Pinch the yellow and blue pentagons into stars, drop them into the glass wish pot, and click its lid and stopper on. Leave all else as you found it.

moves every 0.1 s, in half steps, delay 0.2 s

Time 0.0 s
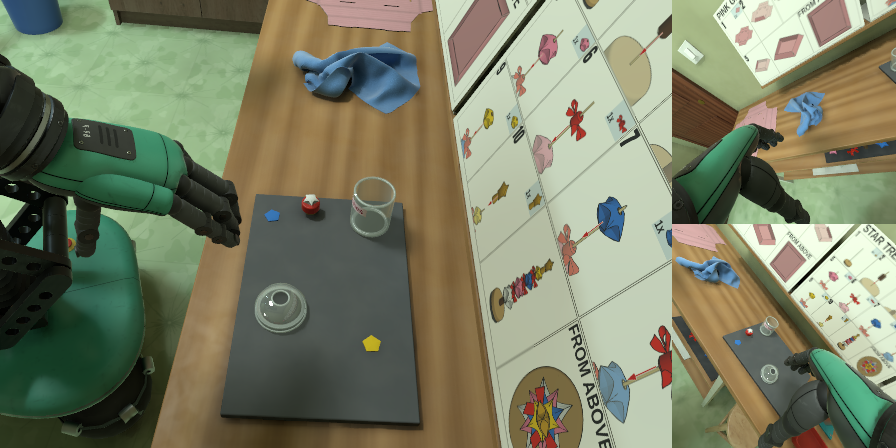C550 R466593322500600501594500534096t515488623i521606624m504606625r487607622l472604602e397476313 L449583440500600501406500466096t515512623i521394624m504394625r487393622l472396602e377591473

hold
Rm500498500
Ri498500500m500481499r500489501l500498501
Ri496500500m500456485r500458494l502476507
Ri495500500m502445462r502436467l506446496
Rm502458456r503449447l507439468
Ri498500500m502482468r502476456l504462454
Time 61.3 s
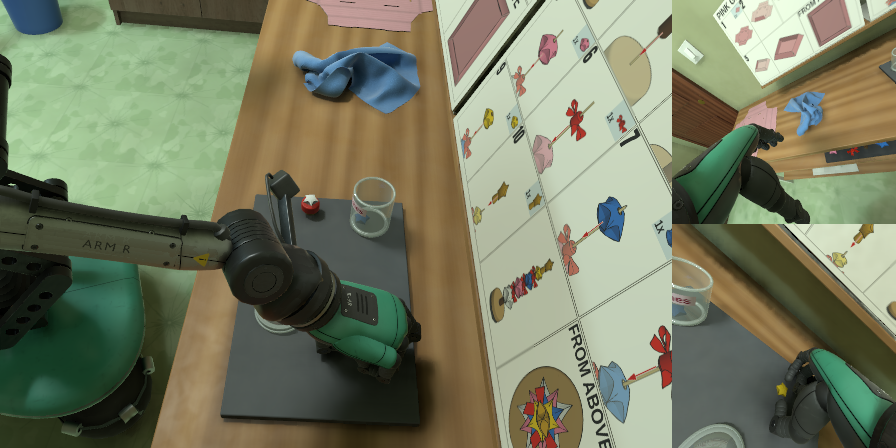C550 R516633316503600501600497502016t517525606i517569608m506544574r490540566l479539560e417547299 L449583440500600501406500466096t515512623i521394624m504394625r487393622l472396602e377591473

Ri500499500
R500502500t501505500i500495500
R501502498
Ri501495500
Ri500495500
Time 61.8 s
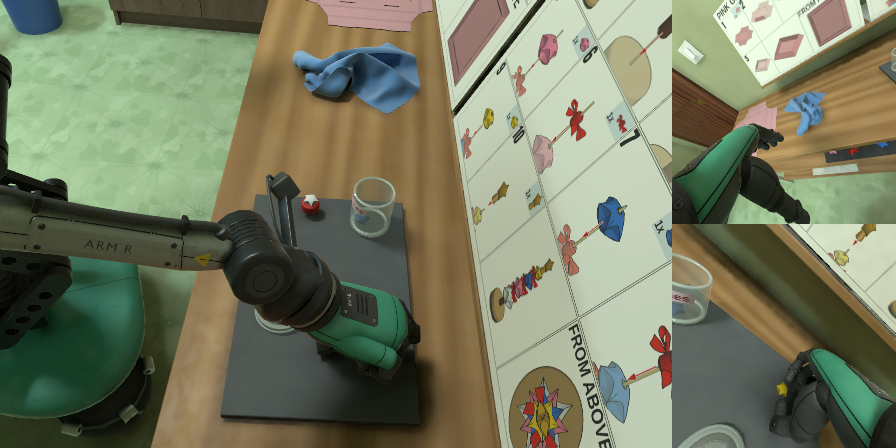C550 R516634316503600500600497502013t517527606i517566608m506544574r490540566l479539560e417547300 L449583440500600501406500466096t515512623i521394624m504394625r487393622l472396602e377591473

Ri500495500
Rt500502500i500495500
Rt500503500i501495500
Rt500504500i501495500
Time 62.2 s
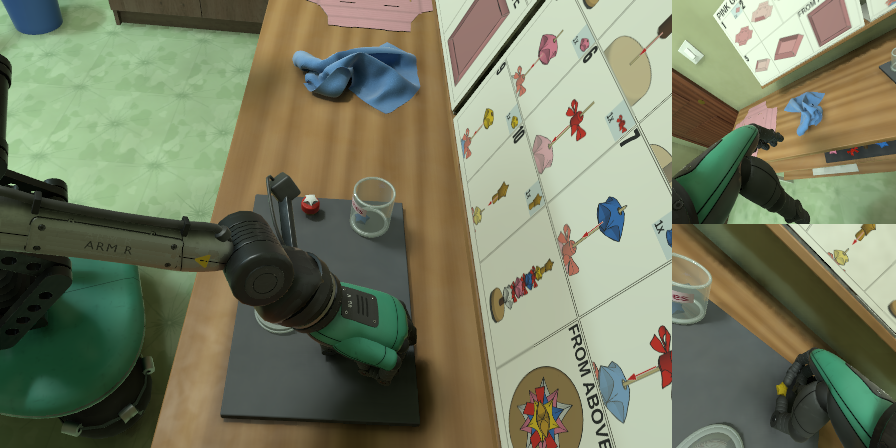C550 R516634315503600500600497502007t518530606i518561608m506543574r490540566l479539560e417547300 L449583440500600501406500466096t515512623i521394624m504394625r487393622l472396602e377591473

Rt500504500i501495500
Rt500501500i499500500
Rt500501499i500498499r500500499
Rt501503498i501496498m500500497r500500497l500500498
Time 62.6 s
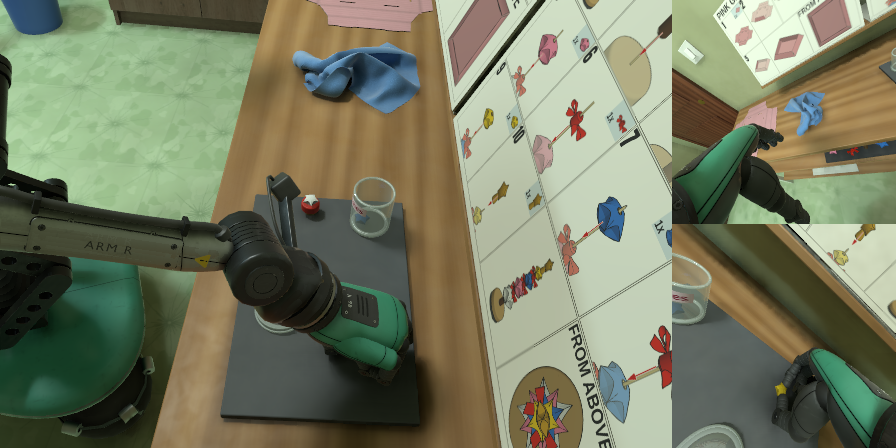C550 R516634315503600500600497502002t517533606i519557608m506543574r490540566l479539560e417547300 L449583440500600501406500466096t515512623i521394624m504394625r487393622l472396602e377591473

Rt501505498i501494497l501500497
Ri501495497m500500497r500500497
R499500502i500495498m500500497r500500497l501501497
R499488502m500500497r500500497
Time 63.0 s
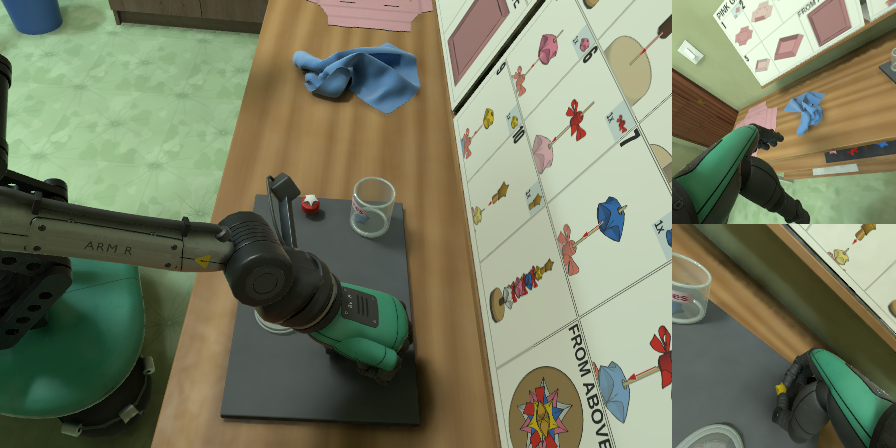C550 R516634315503600500600497502001t518534606i519556607m506544571r490540564l479539557e417547300 L449583440500600501406500466096t515512623i521394624m504394625r487393622l472396602e377591473

R500470506t500503499i501496499m500500497r500500497l500500498
R502442531500494500500m500500497l500501498
R506422563500490500500
R507432592500484500500m500500499r500501499
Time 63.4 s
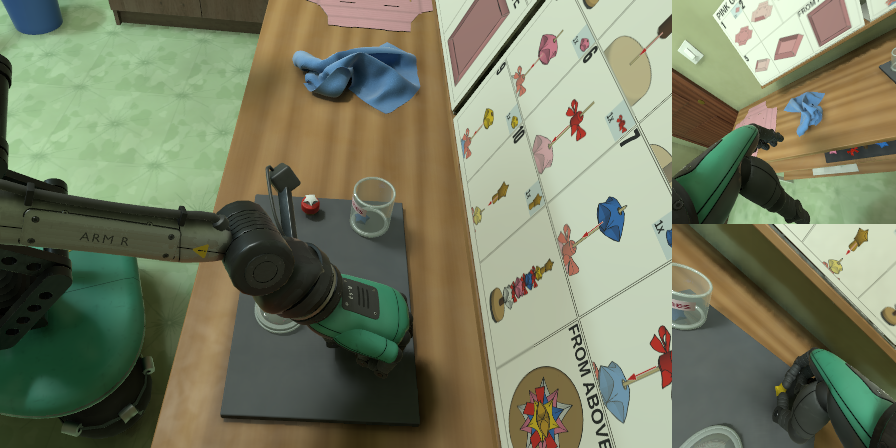C550 R516630317503600500600497502000t518535606i519555607m506544568r490540560l479540555e416546299 L449583440500600501406500466096t515512623i521394624m504394625r487393622l472396602e377591473

R508454610500482500500
R511474619499480502500
R511482619499480502500
R508488605500482500500e534510534
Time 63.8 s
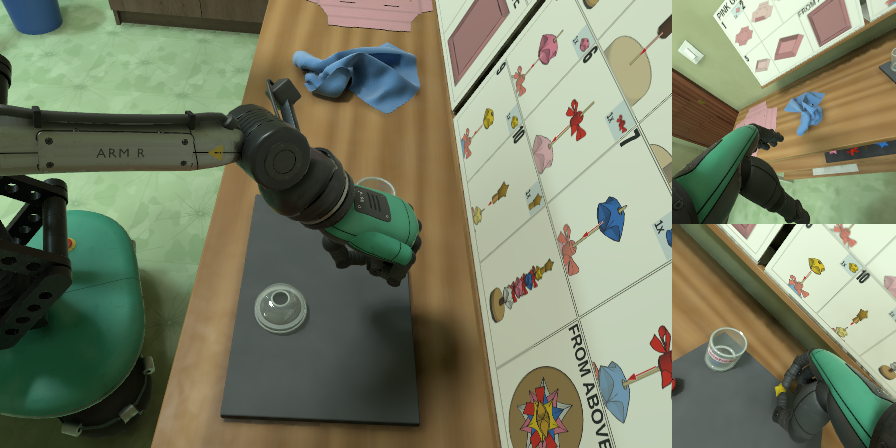C550 R518617337503600500599497514000t518535606i519555607m506544566r490541559l479541553e417544299 L449583440500600501406500466096t515512623i521394624m504394625r487393622l472396602e377591473

R506494583500486500500
R505498556500490500500
R501504533500494500500
R500504515
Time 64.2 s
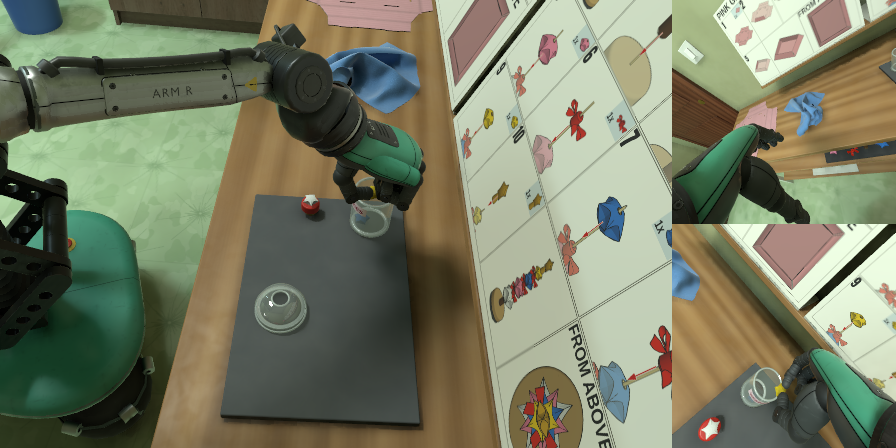C550 R520615357502600500597498526000t518535606i519555607m506544566r490541559l479541553e424546306 L449583440500600501406500466096t515512623i521394624m504394625r487393622l472396602e377590473

R500504504
hold
hold
hold
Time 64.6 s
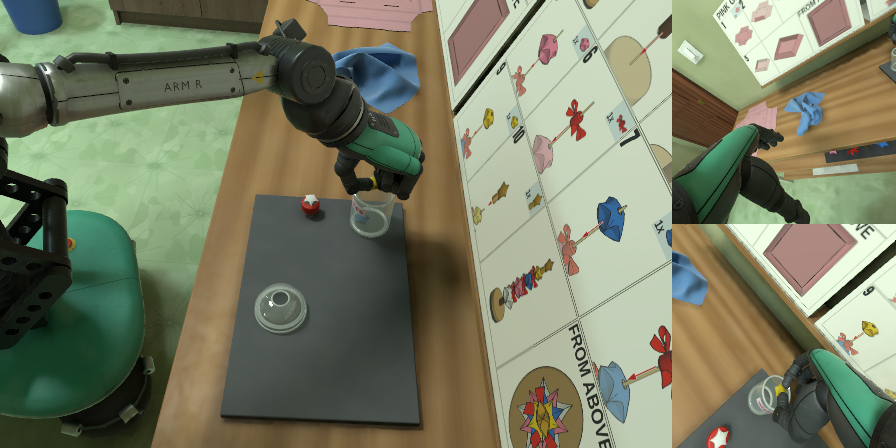C550 R520616360502600500596498527000t518535606i519555607m506544566r490541559l479541553e426548308 L449583440500600501406500466096t515512623i521394624m504394625r487393622l472396602e377591473

Rt500501499i500499499
R500498500t499500500i500499500
Rt500499500i500501500
R500496500t500498500i500502500
Rt501497501i500503500
R498494499t501496501i500503500
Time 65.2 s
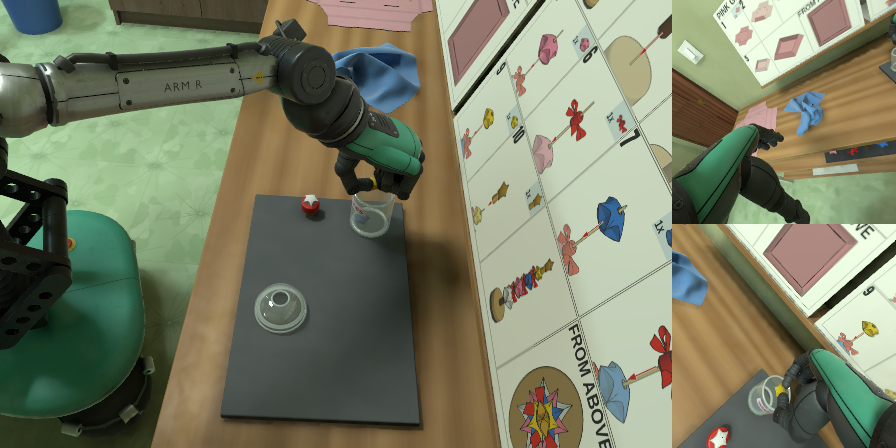C550 R520616360502600500596498527000t517534606i519555608m506544566r490541559l479541553e426548308 L449583440500600501406500466096t515512623i521394624m504394625r487393622l472396602e377590473

R493488495t500492500i499510500m500500503r500500502l500500502
R488480486t499488501i498515500m500500505r500499504l500500503
R476476468t497484504i497518500m500500506r500499504
R466474457502498501500t496484510i497518508m500500505r500500504
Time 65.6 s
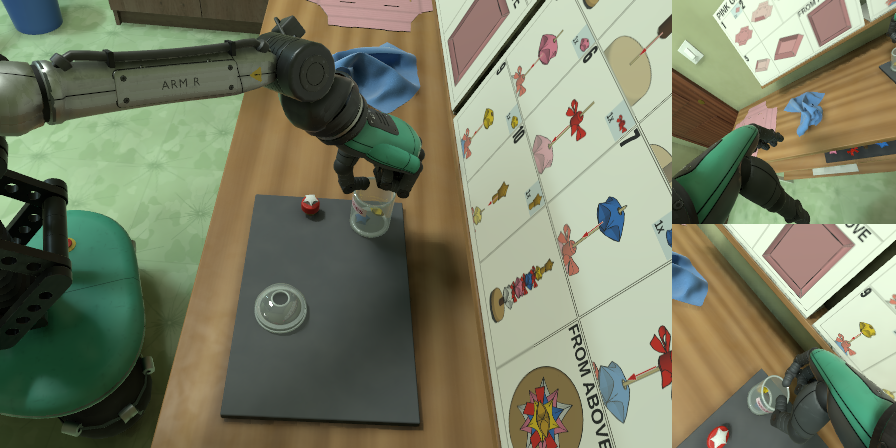C550 R519615359502600500596498527008t518529607i519560608m506544567r490541560l479541554e425547307 L449583440500600501406500466096t515512623i521394624m504394625r487393622l472396602e377591473

R466480457t498485514i498517516r500500502l500500502
R475486468t500491512r500500502
R487494484500500500500t501494506m500500501
R495498496t500498502l500499501
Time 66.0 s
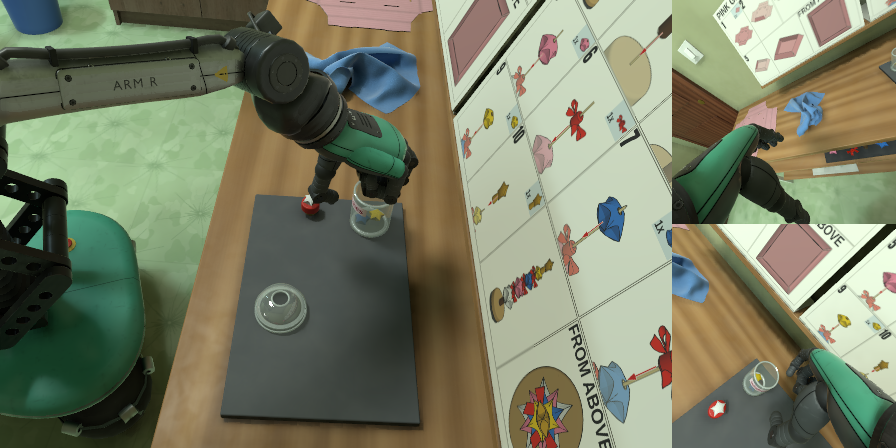C550 R514610352502600501596497528039t515510617i515584617m506543573r490540565l478541557e419543300 L449583440500600501406500466096t515512623i521394624m504394625r487393622l472396602e377590473

Rl501498502
hold
Rl500500501
Rt500498501i501503501m500500504
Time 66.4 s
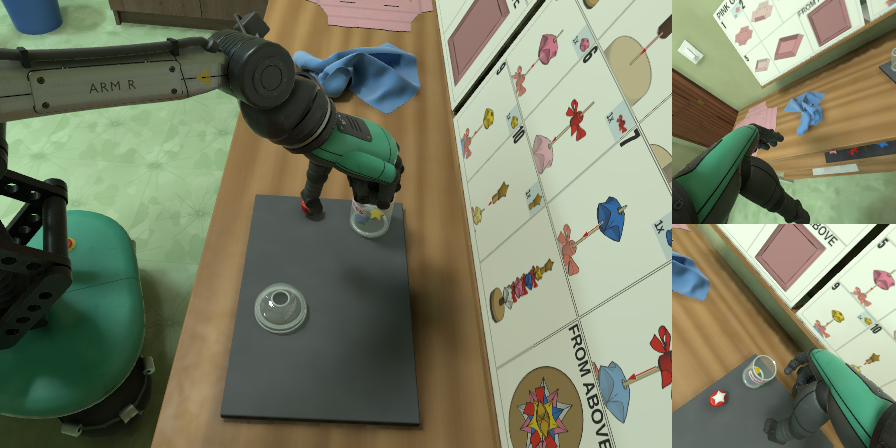C550 R512609350503600501596497528047t515505623i515589624m506543574r490540566l478540559e417542298 L449583440500600501406500466096t515512623i521394624m504394625r487393622l472396602e377591473

Rt500493502i503507502m499505523
Rt500488501i506513501m499528544
Rt500487499i506512500m500552544
Rt500491498i505507499m501555526l501499500
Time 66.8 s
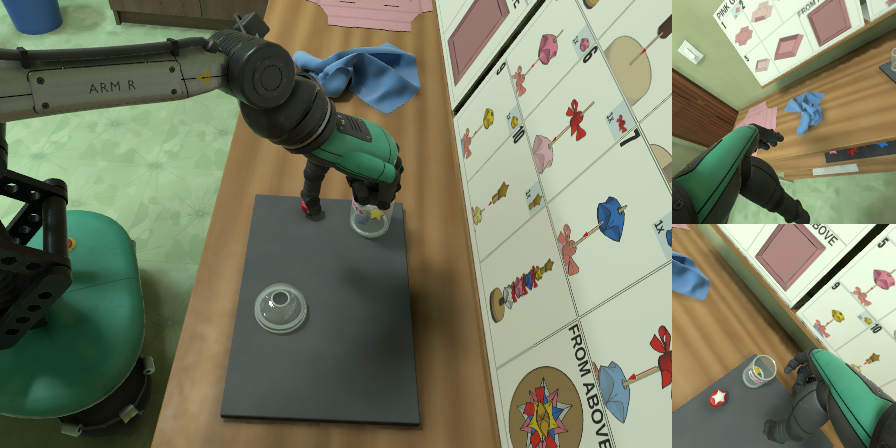C550 R512609350502600501596497528051t515502624i516593625m506543581r490540566l478540560e417542298 L449583440500600501406500466096t515512623i521394624m504394625r487393622l472396602e377590473

Ri503503499m502538507
Rm501517500
hold
R498498499t500508501i500495501m500497500
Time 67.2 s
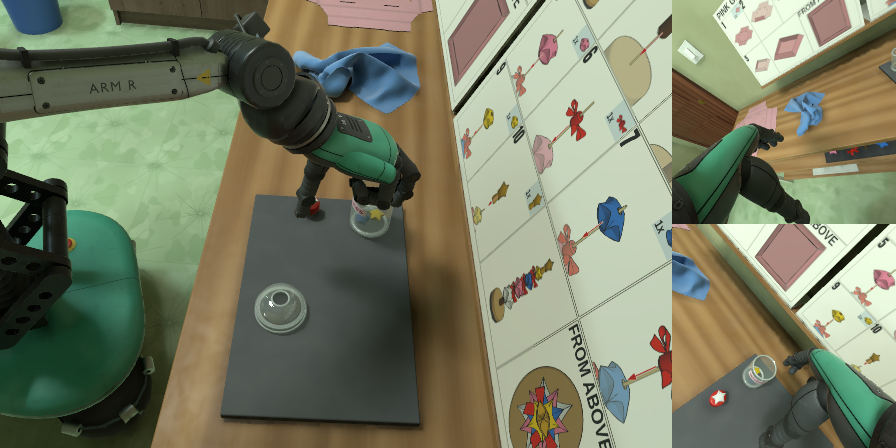C550 R512609350502600501596497528096t515489623i523604625m506600625r490540566l479539560e417542298 L449583440500600501406500466096t515512623i521394624m504394625r487393622l472396602e377590473

R490496487499494502500t500511501i500488501m500490500
R479496474498486506500t500510501i500486501m500488500
R463504454498476504500t500507500i500494500m500489500
R448514439499468502500t500505500i500496500m500495500
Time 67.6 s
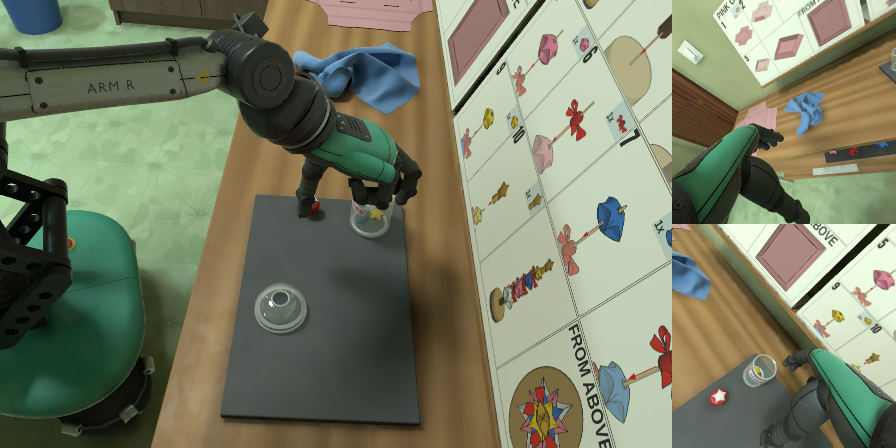C550 R511609349502600501596498529090t515495624i523599625m506601625r490540566l479539560e416541298 L449583440500600501406500466096t515512623i521394624m504394625r487393622l472396602e377591473

R441522428500464500500t500505500m500499500
R443526430502464501500t500502500m500499500
R453530441502470501500
R465532455500476500500
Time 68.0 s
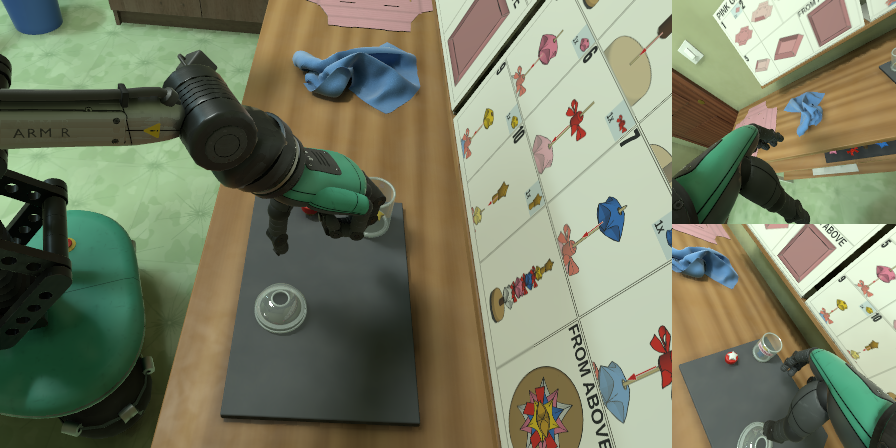C550 R501612337500600499587500549073t515503624i523591625m506592625r490540566l479539560e408536292 L449583440500600501406500466096t515512623i521394624m504394625r487393622l472396602e377591473

R479528474499486502500m500499500
R489522489
R497514497
hold
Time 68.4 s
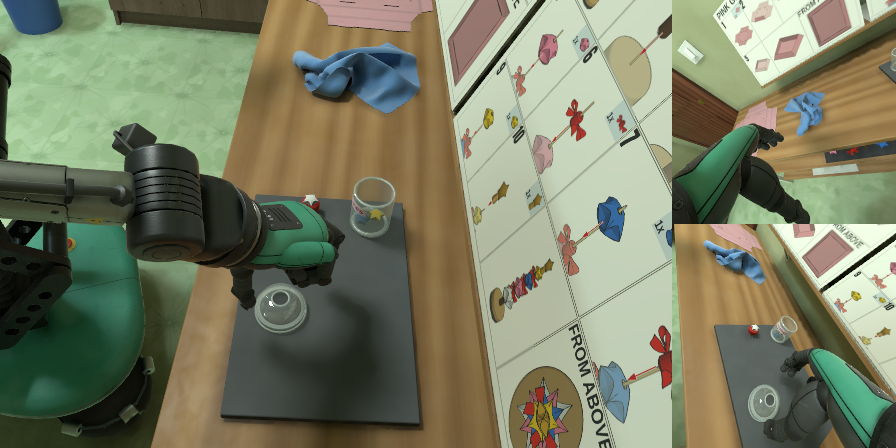C550 R493618328500600500578500563072t515504624i523590625m506591625r490540566l479539560e403533289 L449583440500600501406500466096t515512623i521394624m504394625r487393622l472396602e377591473

hold
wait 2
R499512502500498500500
R497524501
R497532501
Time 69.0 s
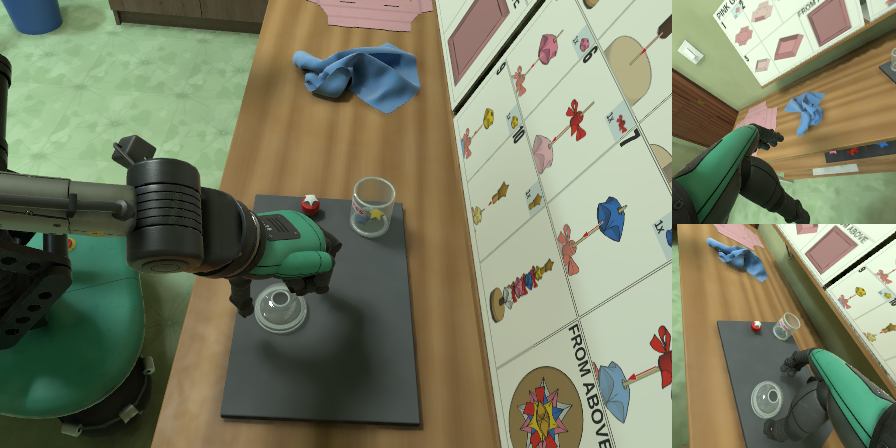C550 R493620327500600500578500563072t515504624i523590625m506590625r490540566l479539560e404534290 L449583440500600501406500466096t515512623i521394624m504394625r487393622l472396602e377590473

R498532499
R498528499
R500520500
R500508500
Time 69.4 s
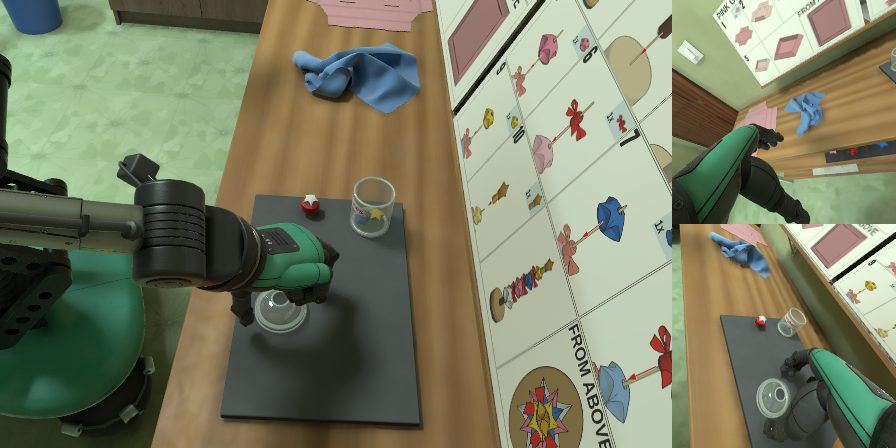C550 R493626327500600500577500564072t515504624i523590625m506590625r490540566l479539560e405536291 L449583440500600501406500466096t515512623i521394624m504394625r487393622l472396602e377591473

hold
hold
hold
Rt500507500i500495500m500495500
